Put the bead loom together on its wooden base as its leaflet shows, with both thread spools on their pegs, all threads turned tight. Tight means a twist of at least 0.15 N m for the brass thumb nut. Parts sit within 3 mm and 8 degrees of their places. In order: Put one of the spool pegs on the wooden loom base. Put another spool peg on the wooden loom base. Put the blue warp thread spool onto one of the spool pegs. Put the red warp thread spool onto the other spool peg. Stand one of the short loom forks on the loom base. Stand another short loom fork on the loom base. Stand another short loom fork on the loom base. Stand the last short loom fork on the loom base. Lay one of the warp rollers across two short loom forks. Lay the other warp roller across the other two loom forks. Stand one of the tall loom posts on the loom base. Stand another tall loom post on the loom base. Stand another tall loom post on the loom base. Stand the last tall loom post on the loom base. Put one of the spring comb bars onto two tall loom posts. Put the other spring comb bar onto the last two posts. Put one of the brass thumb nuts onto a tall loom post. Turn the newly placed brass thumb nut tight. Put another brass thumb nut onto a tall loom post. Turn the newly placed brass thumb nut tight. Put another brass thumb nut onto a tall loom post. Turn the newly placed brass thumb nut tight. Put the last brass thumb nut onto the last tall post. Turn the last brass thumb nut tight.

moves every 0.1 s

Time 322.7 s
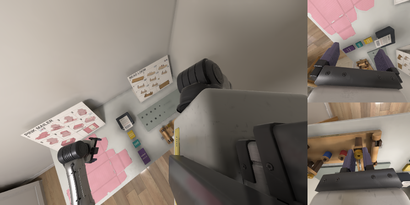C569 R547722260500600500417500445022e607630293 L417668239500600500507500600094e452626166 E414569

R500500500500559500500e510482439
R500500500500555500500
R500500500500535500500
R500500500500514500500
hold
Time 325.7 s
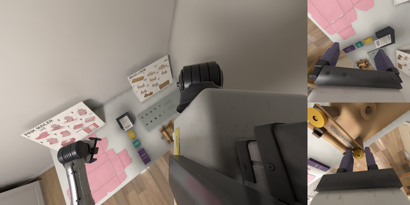C569 R546718261500600500598500519033e563644335 L416664240500600500507500600094e451622166 E414569

R500500500500441500500
R500500500499441500500
R500500500500441499500
R499500500500440499500e457505502
R499500499500441500500
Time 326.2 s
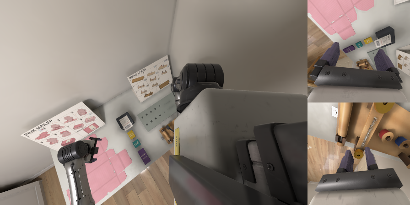C569 R547722260500600500532500595033e545650337 L417667239500600500507500600094e452626166 E414569

R500500500500441500500
R501500500500441499500
R500500500500441499500
R499500500500444500467
R500500500500464500500
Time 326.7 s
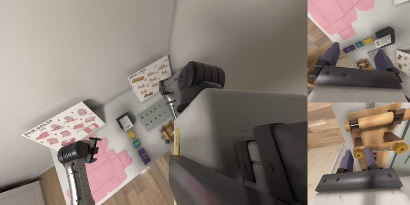C569 R547722260499600500436499577033e524651335 L417668239500600500507500600094e452626166 E414569

R500500500500486499500
hold
hold
hold
R500500499500505501500
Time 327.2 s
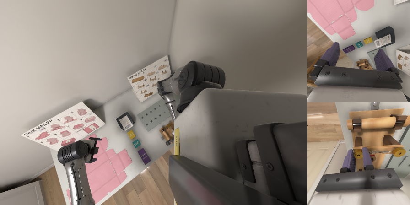C569 R547722260501600500433500574022e521651334 L417668239500600500507500600094e452626166 E414569

R500500499500525501500
R500500499500547500500
R500500500499560500500
R500500500500563500500
R500500500500563500500
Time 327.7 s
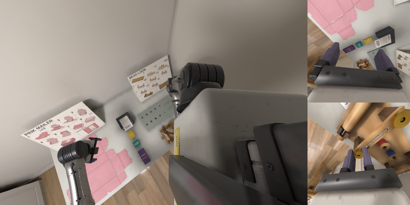C569 R547722260501600500515500599022e537651337 L417668239500600500507500600094e452626166 E414569

R500500500500563501500
R500500500500562501500
R499500500500562500500
R499500500500562500500e537494494
R500500500501563500500
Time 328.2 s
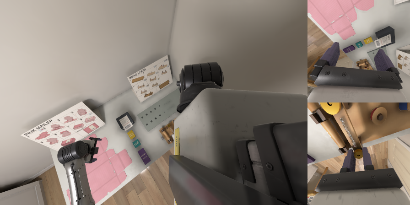C569 R547722260500600500595500530022e558648336 L417668239500600500507500600094e452626166 E414569

R500500500501563500500
R500500500501563500500
R500500501500562500500
R500500501500562500500
R500500501500563500500e539489476
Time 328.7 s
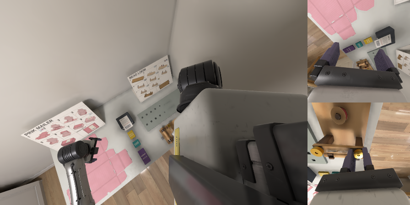C569 R547722260500600499569499428022e579643328 L417668239500600500507500600094e452626166 E414569

R500500500501563500500
R500500500501563500500
R501500500501561500500
R501500500500550500500
R501500500500538500500e520489473
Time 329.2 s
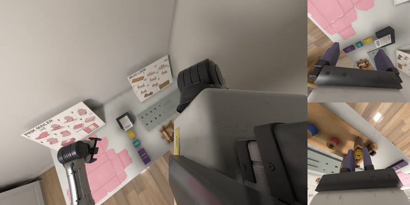C569 R547722260500600500476500403022e598636310 L417667239500600500507500600094e452626166 E414569

R501500500500529500500
R501500500500523500500
R500500500500517499500
R500500500501512499500
R500500500501507500500
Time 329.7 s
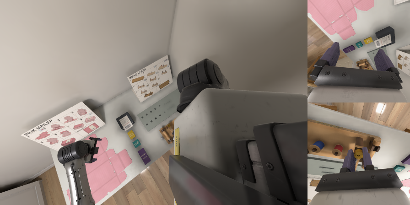C569 R547722260500600500448500415022e603633302 L417668239500600500507500600094e452626166 E414569

R500500500500504500500
hold
hold
R500500500500502500510
hold
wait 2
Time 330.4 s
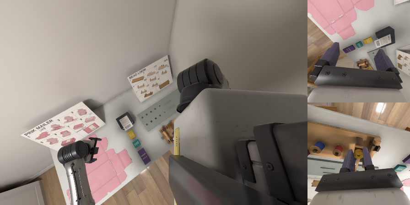C569 R547722260500600500446500416028e603633302 L417668239500600500507500600094e452626166 E414569

hold
hold
R500499500
R500491500
R500480498500500500528
